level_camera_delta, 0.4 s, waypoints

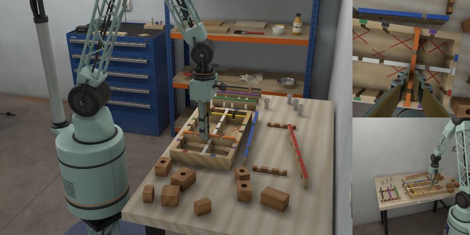R 85 767 1431, 0 100 -1, -34 -1 -94, 11. Base. Camera 1682, -2 44 90, 100 4 0

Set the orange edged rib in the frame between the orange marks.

R500513500500500500489 B500500500
